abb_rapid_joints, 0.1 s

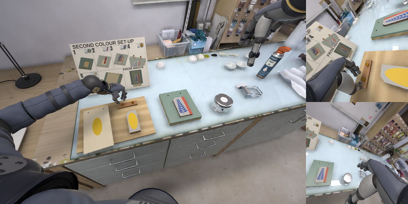R joints 107 41 -73 105 -104 97 -119, 537 -151 422, 0 0 -100, 100 0 0, 96, tips 15 -12 123, 21 106 124, 4 106 125, -13 107 122, -28 104 102. L joints 32 63 -45 106 52 -53 23, 531 314 65, 0 0 -100, -96 27 0, 20, tips 15 -29 124, 24 -64 125, 6 -64 125, -10 -40 66, -21 -40 59. Torso joints 833. Base. Camera 124 20 619, 61 16 -77, 26 -97 0
T_ROB_R: MoveAbsJ [106.5,41.0,-73.4,105.4,-104.1,96.7,-118.6], vmax, fine, tool0;
T_ROB_R: g_MoveTo 96.0;
T_ROB_R: Set_thumb [14.9,-12.0,123.1];
T_ROB_R: Set_index [21.1,105.6,124.2];
T_ROB_R: Set_middle [3.9,106.3,125.3];
T_ROB_R: Set_ring [-12.5,106.7,121.6];
T_ROB_R: Set_little [-28.2,104.4,102.2];
T_ROB_L: MoveAbsJ [31.8,63.1,-44.8,106.2,51.9,-52.8,22.9], vmax, fine, tool0;
T_ROB_L: g_MoveTo 20.0;
T_ROB_L: Set_thumb [15.2,-29.2,124.0];
T_ROB_L: Set_index [23.5,-64.3,125.0];
T_ROB_L: Set_middle [6.4,-64.1,125.1];
T_ROB_L: Set_ring [-9.9,-40.1,66.5];
T_ROB_L: Set_little [-21.0,-39.5,59.1];
Set_torso [832.9];
Set_base [0.0,0.0,0.0];

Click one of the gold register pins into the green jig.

T_ROB_L: MoveAbsJ [30.5,61.9,-45.4,104.5,50.4,-50.8,22.7], vmax, fine, tool0;
T_ROB_L: g_MoveTo 14.5;
T_ROB_L: Set_thumb [15.2,-33.0,123.6];
T_ROB_L: Set_index [23.5,-63.8,125.0];
T_ROB_L: Set_middle [6.4,-62.8,124.6];
T_ROB_L: Set_ring [-9.9,-40.1,65.5];
T_ROB_L: Set_little [-21.5,-39.6,58.2];
